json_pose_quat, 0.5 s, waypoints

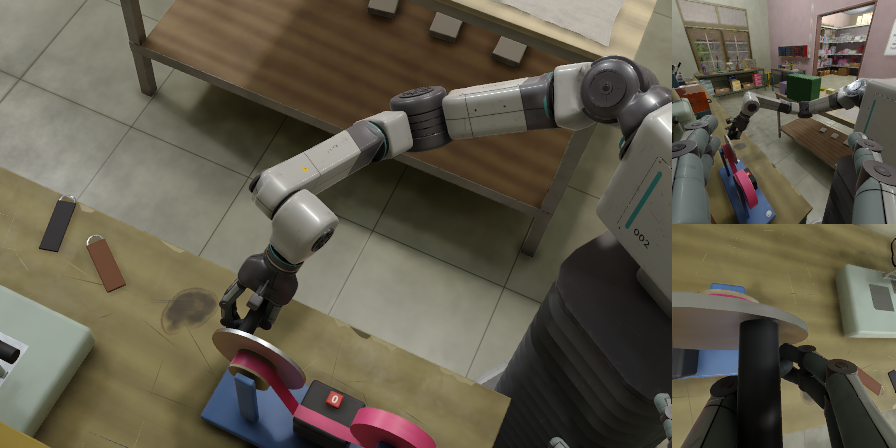R 675 -314 1151, 56 4 -83, 52 -80 31, 0, tips 0 0 142, 12 3 145, -12 3 144. L 429 162 1505, -11 -98 -17, -99 12 -7, 126, tips 0 75 145, 12 -74 147, -12 -74 147. Camera 893 243 2498, -29 -41 -86, -85 52 4
{"right": {"position": [0.675, -0.314, 1.151], "rotation": [0.074, 0.904, 0.308, 0.286], "gripper": 0.000, "thumb": [0.000, 0.000, 0.142], "index": [0.012, 0.003, 0.145], "middle": [-0.012, 0.003, 0.144]}, "left": {"position": [0.429, 0.162, 1.505], "rotation": [0.466, 0.488, -0.587, 0.448], "gripper": 0.126, "thumb": [0.000, 0.075, 0.145], "index": [0.012, -0.074, 0.147], "middle": [-0.012, -0.074, 0.147]}}

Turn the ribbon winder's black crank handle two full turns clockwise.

{"right": {"position": [0.691, -0.344, 1.041], "thumb": [0.000, 0.008, 0.138], "index": [0.012, -0.003, 0.142], "middle": [-0.012, -0.003, 0.142]}, "left": {"position": [0.430, 0.160, 1.505], "rotation": [0.465, 0.488, -0.587, 0.448]}}
